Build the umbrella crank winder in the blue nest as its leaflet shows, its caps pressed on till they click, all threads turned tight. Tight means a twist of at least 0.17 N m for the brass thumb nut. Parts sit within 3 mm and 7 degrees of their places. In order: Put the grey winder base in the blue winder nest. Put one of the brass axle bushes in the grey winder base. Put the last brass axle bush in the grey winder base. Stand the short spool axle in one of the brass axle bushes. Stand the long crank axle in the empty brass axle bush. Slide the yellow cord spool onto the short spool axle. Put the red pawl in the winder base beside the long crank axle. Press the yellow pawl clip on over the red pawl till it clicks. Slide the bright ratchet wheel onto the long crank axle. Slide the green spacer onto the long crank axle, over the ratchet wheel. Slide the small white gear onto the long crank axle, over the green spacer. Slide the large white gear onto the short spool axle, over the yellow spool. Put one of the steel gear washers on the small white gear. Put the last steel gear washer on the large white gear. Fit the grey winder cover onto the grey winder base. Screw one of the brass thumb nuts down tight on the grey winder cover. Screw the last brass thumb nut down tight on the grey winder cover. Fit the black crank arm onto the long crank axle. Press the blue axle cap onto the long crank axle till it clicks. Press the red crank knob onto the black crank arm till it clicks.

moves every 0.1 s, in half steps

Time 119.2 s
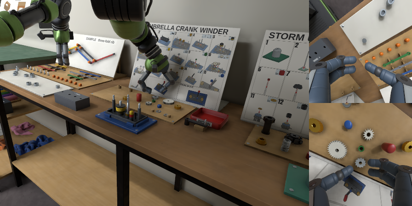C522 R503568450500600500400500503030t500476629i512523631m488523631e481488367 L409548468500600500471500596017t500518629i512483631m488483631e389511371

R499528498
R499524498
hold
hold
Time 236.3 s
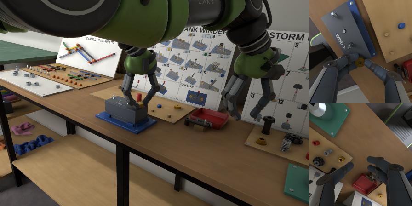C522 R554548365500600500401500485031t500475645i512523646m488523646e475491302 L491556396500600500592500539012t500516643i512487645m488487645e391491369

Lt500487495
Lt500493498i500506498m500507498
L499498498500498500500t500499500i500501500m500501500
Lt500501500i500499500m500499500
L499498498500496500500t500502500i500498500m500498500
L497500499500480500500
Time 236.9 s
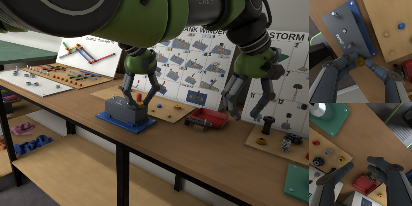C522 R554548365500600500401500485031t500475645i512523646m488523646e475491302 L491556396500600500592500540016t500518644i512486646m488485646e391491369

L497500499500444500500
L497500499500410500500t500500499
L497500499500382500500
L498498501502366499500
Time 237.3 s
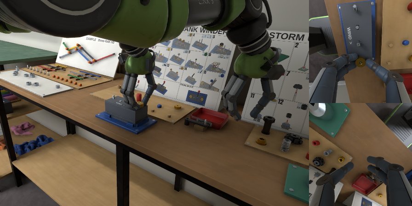C522 R554548365500600500401500485031t500475645i512523646m488523646e475491302 L490556395499600499565501576019t500520644i512485646m488484646e394491369

L498498501502358499500
L500496500503354501500
L498498501503354501500
L498496501501360502500
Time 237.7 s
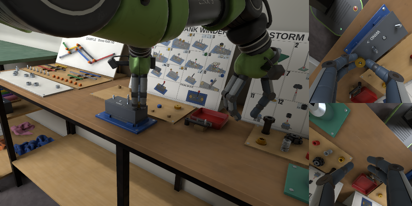C522 R554548365500600500401500485031t500475645i512523646m488523646e475491302 L490556395501600499485501599018t500520643i512485646m488484646e407489370

L497498499501398502500t500499500
Lt500497500
L497498499499480503500
hold
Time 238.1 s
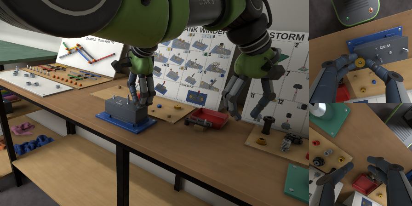C522 R554548365500600500401500485031t500475645i512523646m488523646e475491302 L490556396500600500444500583017t500519643i512484646m488484646e415487371

Lt500497500
Lt500500501i500501500m500502500
L497498499500502500500t500490496i500510496m500511496
Lt500479490i500518492m500519492
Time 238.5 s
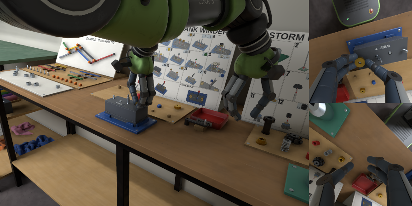C522 R554548365500600500401500485031t500475645i512523646m488523646e475491302 L490556396500600500443500582015t500517644i512486645m488485646e416487371

L497500499500504500500t500476488i500520491m500521491
L500498500500506500500t500478489i500517493
L500498500500520500500t500479491i500515495m500519492
L500498500500540500500t500480491i500513495
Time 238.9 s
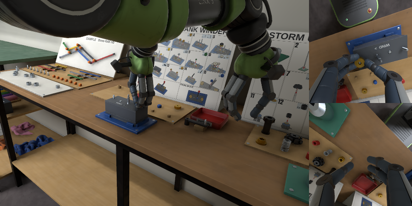C522 R554548365500600500401500485031t500475645i512523646m488523646e475491302 L490556396499600500450500586012t500516643i512488645m488486646e415487371

L500498500499572498500t500481492m500518493
L499498498499602498500t500483493i500513495m500516494
L499498498501620497500t500484493i500512495m500514494
L499498498502628499500t500485494i500510496m500512495
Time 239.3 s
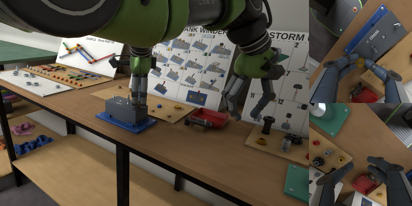C522 R554548365500600500401500485031t500475645i512523646m488523646e475491302 L491556396499600499507501600012t500516643i512488645m488487646e406489370

L499498498502632499500t500486494i500509496m500511495
L499498498501632497500t500487495i500509497m500510496
L499498498501626497500t500488496i500509497
L499498498500620496500m500510496
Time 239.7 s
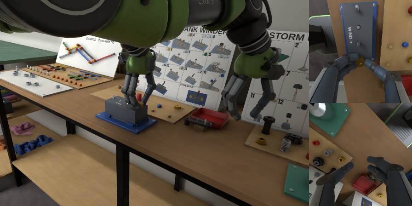C522 R554548365500600500401500485031t500475645i512523646m488523646e475491302 L491556395498600500575502566012t500517643i512487646m488487646e395491369

L500498500500592496500
L500498500500552496500i500508497m500509497
Lt500489496
Lt500490496i500507497m500508496
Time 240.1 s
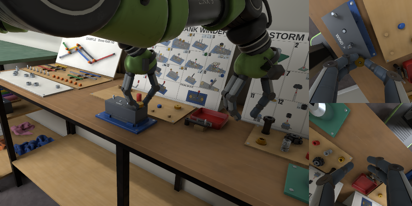C522 R554548365500600500401500485031t500475645i512523646m488523646e475491302 L491556396500600500592500539013t500516644i512487646m488486646e391491369

L499498498500502500500t500491496m500508496
Lt500492497i500507498m500508497
Lt500491497
Lt500490496i500508497m500509497
Lt500495498i500504498m500504498
L497500499500498500500t500501500i500500499m500500499
L497500499500496500500t500502500i500498500m500498500
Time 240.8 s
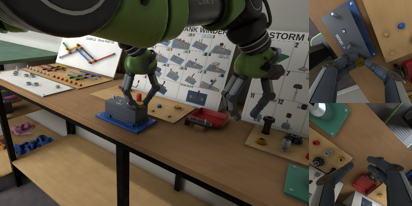C522 R554548365500600500401500485031t500475645i512523646m488523646e475491302 L491556396500600500592500539015t500518644i512486646m488485646e391491369

L497498499500496500500t500502500i500498500m500498500
L497498499500472500500
L497500499500436500500m500499500
L497500499500402500500i500499500
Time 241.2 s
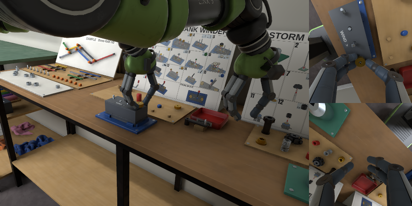C522 R554548365500600500401500485031t500475645i512523646m488523646e475491302 L490556395499600500581501559019t500520644i512484646m488483646e392491369

L497500499500378500500
L498498501502364499500
L500498500502358499500
L500498500503356501500
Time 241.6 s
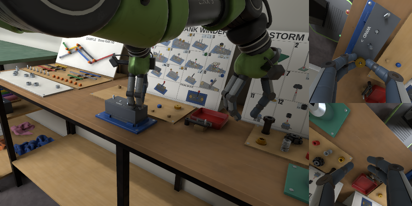C522 R554548365500600500401500485031t500475645i512523646m488523646e475491302 L490556395500600499514501599019t500520644i512483646m488483646e401490370

L498498501503354501500
L497496499501364502500
L497496499501408502500t500498500
L497496499501454502500i500499500m500499500
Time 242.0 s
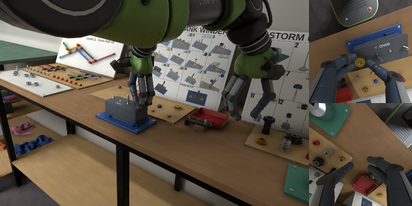C522 R554548365500600500401500485031t500475645i512523646m488523646e475491302 L490556396501600500446500584019t500519644i512483646m488483646e414487371

hold
hold
Lt500498500
Lt500503502i500499501m500499501
L498500501498502501500t500492498i500507498m500508498
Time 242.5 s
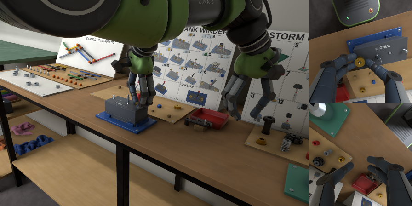C522 R554548365500600500401500485031t500475645i512523646m488523646e475491302 L490556396500600500443500582020t500519645i512482646m488482646e415487371

Lt500481491i500516494m500517494
L497500499498504501500t500472485i500522490m500523490
L499498498500508500500t500477488i500519492m500519491
L499498498500524500500t500480491i500516494m500518493
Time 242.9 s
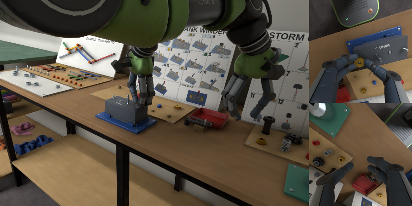C522 R554548365500600500401500485031t500475645i512523646m488523646e475491302 L490556396499600499446500584012t500515643i512486645m488486645e415487371

L499498498500544500500t500481491i500515494m500517493
L499498498499578498500t500482492m500515494
L499498498499606498500i500514494
L499498498502624499500t500484493i500513495m500513495
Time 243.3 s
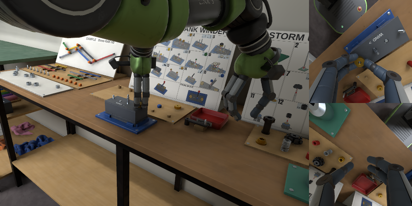C522 R554548365500600500401500485031t500475645i512523646m488523646e475491302 L490556396499600498492501600012t500515643i512486645m488486645e409489370

L499498498502630499500
L499498498501632497500t500485494
L499498498501630497500m500512495
L497498499501626497500i500513495
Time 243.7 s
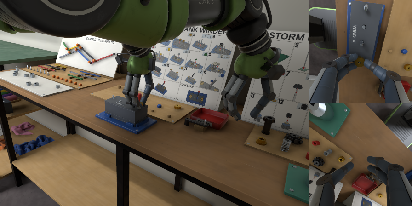C522 R554548365500600500401500485031t500475645i512523646m488523646e475491302 L491556395498600499565502576012t500515643i512486645m488486645e397491369

L497498499501618497500
L500498500500586496500t500486495i500512496
L500498500500546496500m500511496
Lt500487495
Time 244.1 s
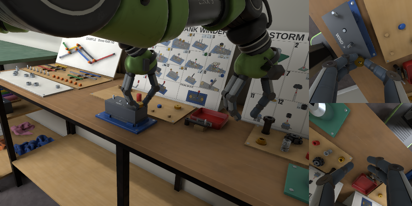C522 R554548365500600500401500485031t500475645i512523646m488523646e475491302 L491556396499600500592500539012t500515644i512486646m488486646e391491369

Lt500488495i500511496m500510496
Lt500489496i500510496m500509496
Lt500491497i500508497m500508497
Lt500496499i500503499m500503499
L497498499500498500500t500500499i500499500m500499500
Lt500502500i500498500m500498500
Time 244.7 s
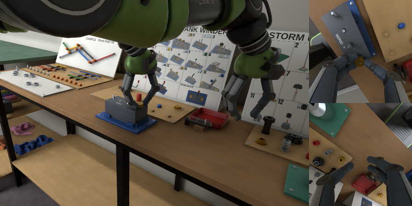C522 R554548365500600500401500485031t500475645i512523646m488523646e475491302 L491556396500600500592500539015t500517644i512485646m488485646e391491369

L497498499500494500500t500502500i500498500m500497500
L497500499500466500500i500498500
L497500499500428500500
L497500499500396500500
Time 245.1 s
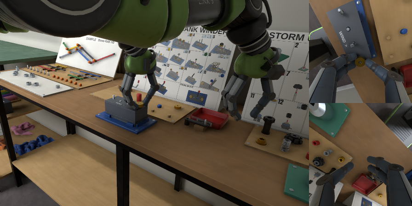C522 R554548365500600500401500485031t500475645i512523646m488523646e475491302 L491556395499600500583501555019t500519644i512483646m488483646e392491369

L497498499500376500500t500500499
L498498501502362499500
L498498501503356501500t500499499
L500498500503354501500
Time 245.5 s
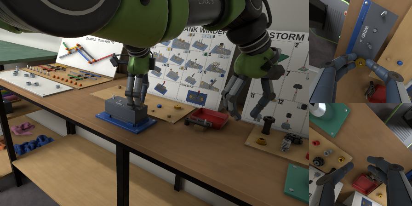C522 R554548365500600500401500485031t500475645i512523646m488523646e475491302 L490556396500600499520501598020t500520644i512482646m488482646e402490370

L498498501501354502500
L497496499501372502500
L497496499501418502500
L497498499501462502500t500499501i500499500m500499500
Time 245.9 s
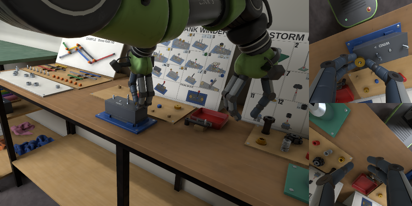C522 R554548365500600500401500485031t500475645i512523646m488523646e475491302 L490556396500600500447500585020t500519643i512482646m488482646e414487371

hold
hold
Lt500499500i500499500
Lt500501500
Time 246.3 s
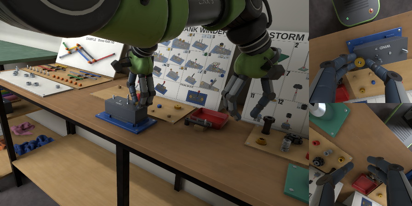C522 R554548365500600500401500485031t500475645i512523646m488523646e475491302 L490556396500600500443500582020t500519644i512481646m488482646e415487371

L499498498500502500500t500493497i500506498m500506498
L499498498500504500500t500482493i500514495m500514495
Lt500473486i500521491m500521491
L497498499500510500500t500475487i500519492
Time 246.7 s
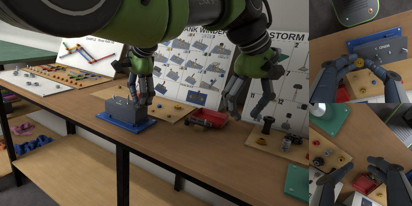C522 R554548365500600500401500485031t500475645i512523646m488523646e475491302 L490556396499600500445500583012t500515643i512486644m488485645e415487371

L499498498499526498500m500520492
L499498498499552498500t500477488i500517493m500519492
L499498498500584500500t500478489
L499498498500612500500i500516494m500517493
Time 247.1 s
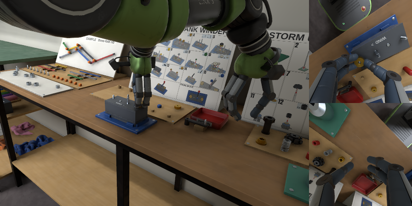C522 R554548365500600500401500485031t500475645i512523646m488523646e475491302 L490556396499600499477501597012t500515643i512486644m488486645e411488371

L499498498500626500500
L499498498502632499500t500479490m500516493
L499498498501632497500
L499498498501630497500t500480491i500515494m500516494
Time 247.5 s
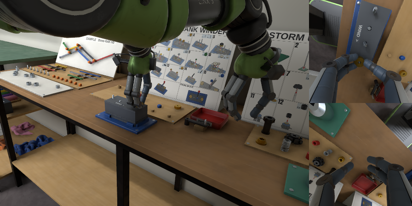C522 R554548365500600500401500485031t500475645i512523646m488523646e475491302 L491556395498600499552502585012t500515643i512486645m488486645e399490370

L499498498501626497500m500515494
L499498498501614497500t500481492
L498498501500578496500
L498498501500540496500t500483492i500514494m500515494
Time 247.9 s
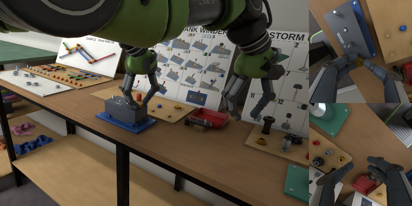C522 R554548365500600500401500485031t500475645i512523646m488523646e475491302 L491556395499600500591501541012t500515643i512486645m488486645e392491369

Lt500483493i500513495m500514495
Lt500484493m500513495
Lt500485494i500512496
Lt500489496i500509497m500509497
L497500499500498500500t500496499i500503499m500503499
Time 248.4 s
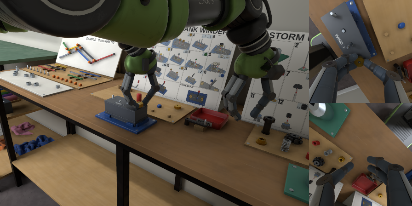C522 R554548365500600500401500485031t500475645i512523646m488523646e475491302 L491556395500600500592500538012t500515643i512486645m488486646e391491369

Lt500501500i500499500m500499500
L497498499500496500500t500502500i500498500m500498500
L497498499500490500500i500498500m500498500
L497500497500458500500
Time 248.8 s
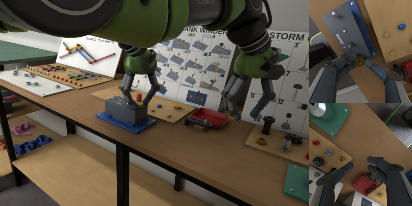C522 R554548365500600500401500485031t500475645i512523646m488523646e475491302 L491556396500600500591500541017t500518644i512484646m488484646e391491369

L497500499500424500500
L497500499500392500500t500499499
L498500501501372502500t500498499
L498498501502360499500
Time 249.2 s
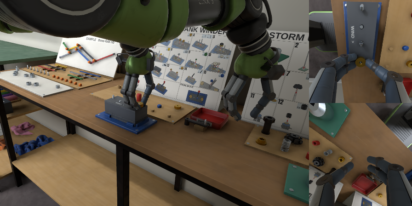C522 R554548365500600500401500485031t500475645i512523646m488523646e475491302 L490557395499600499556502583019t500519644i512483646m488483646e396491369

L498496501503356501500t500497499
L498496501503354501500
L499498498503354501500t500497499
L499496498503380501500t500497499
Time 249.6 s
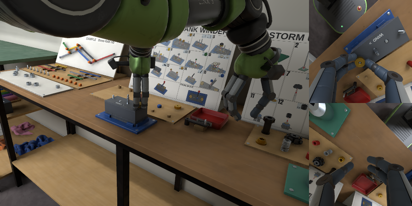C522 R554548365500600500401500485031t500475645i512523646m488523646e475491302 L490556396500600499472501596018t500518643i512483646m488483646e410488370

L497496499501428502500
L497498499
hold
hold
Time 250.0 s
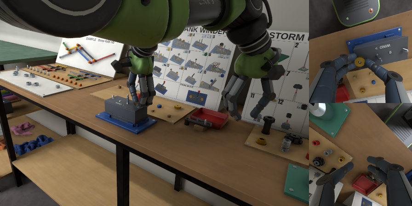C522 R554548365500600500401500485031t500475645i512523646m488523646e475491302 L490556396500600500443500582018t500518643i512483646m488483646e415487371

hold
Lt500500501i500501500m500502500
L499498498500502500500t500489496i500510497m500511496
L497498499500504500500t500479490i500518493m500519492
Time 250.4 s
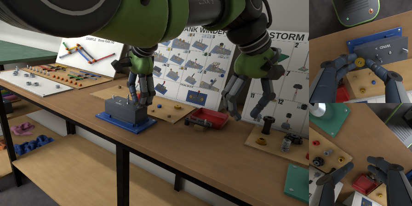C522 R554548365500600500401500485031t500475645i512523646m488523646e475491302 L490556396500600500444500583017t500518644i512484645m488484646e415487371

L497498499500508500500t500475487i500520491m500520491
L497498499500522500500i500520492m500520492
L499498498500542500500t500477489i500519492m500519492
L499498498499574498500
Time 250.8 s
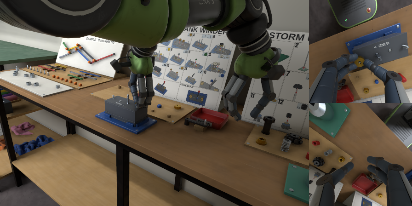C522 R554548365500600500401500485031t500475645i512523646m488523646e475491302 L490556396499600499454500589012t500515642i512486645m488487645e414487371

L499498498499604498500t500479490i500518492m500518492
L499498498501622497500i500517493m500516493
L499498498502630499500t500480491i500516493
L499498498502632499500t500481492m500515494
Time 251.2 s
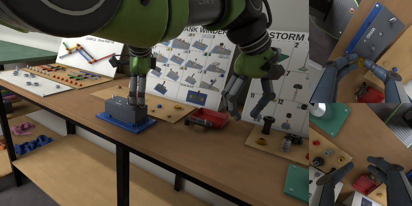C522 R554548365500600500401500485031t500475645i512523646m488523646e475491302 L490556395499600499519501598012t500515642i512486645m488487645e402490370

L497498499501632497500i500515494
L497498499501626497500
L497498499501618497500t500482492m500514494
L500498500500588496500t500484493i500514494
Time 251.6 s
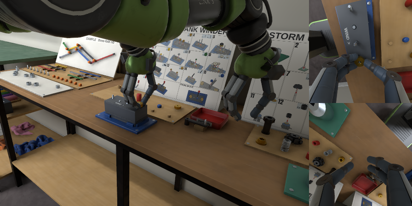C522 R554548365500600500401500485031t500475645i512523646m488523646e475491302 L491556395498600500582502558012t500515643i512486645m488487645e393491369

L500498500500550496500
L500498500t500485494m500513495
Li500513495
hold
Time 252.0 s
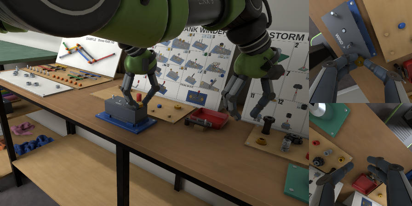C522 R554548365500600500401500485031t500475645i512523646m488523646e475491302 L491556395500600500592500539012t500515643i512486645m488487645e391491369

Lt500486494i500512495m500511495
L497498499t500494498i500505498m500505498
L497498499500498500500t500501500i500499500m500499500
Lt500502500i500498500m500498500
L497498499500496500500
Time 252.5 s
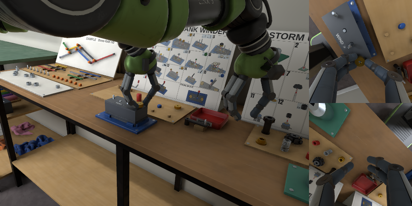C522 R554548365500600500401500485031t500475645i512523646m488523646e475491302 L491556395500600500592500539017t500518644i512484646m488485646e391491369

L497500499500470500500
L497500499500432500500
L497500499500398500500
L497500499500376500500
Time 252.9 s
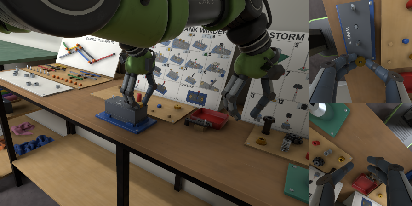C522 R554548365500600500401500485031t500475645i512523646m488523646e475491302 L490556395499600499568501573018t500519644i512484645m488484646e393491369

L498498501502364499500
L498498501503358501500t500498499
L498496501503354501500t500497499
L497498499501354502500
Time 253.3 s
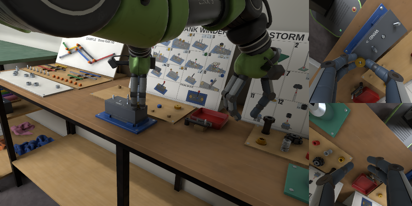C522 R554548365500600500401500485031t500475645i512523646m488523646e475491302 L490556396500600499489501599018t500519643i512484645m488484646e405489370

L497496499501368502500t500497499
L497496499501412502500
hold
hold
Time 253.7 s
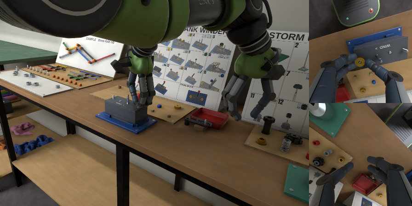C522 R554548365500600500401500485031t500475645i512523646m488523646e475491302 L490556396500600500443500583018t500518643i512483645m488484646e415487371

Lt500497499
hold
Lt500503502i500498501m500499501
L499500498500502500500t500492498i500507498m500508498
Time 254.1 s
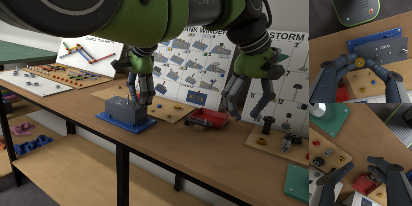C522 R554548365500600500401500485031t500475645i512523646m488523646e475491302 L490556396500600500443500582019t500519644i512483646m488483646e415487371

Lt500481492i500516494m500517493
L497500499500504500500t500475487i500521491m500521490
L498498501500510500500t500477488i500517492m500520491
L498498501500526500500t500477489i500516493m500521491
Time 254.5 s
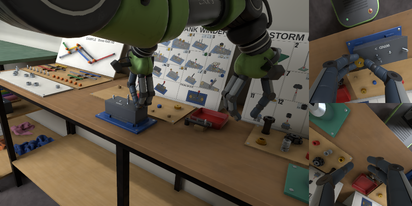C522 R554548365500600500401500485031t500475645i512523646m488523646e475491302 L490556396499600499447500585012t500516643i512488644m488486645e415487371

L500498500500548500500t500481492i500513495m500518493
L499498498499580498500t500486495i500509497m500514495
L499498498499608498500m500513495
L497498499502624499500t500485494i500511496
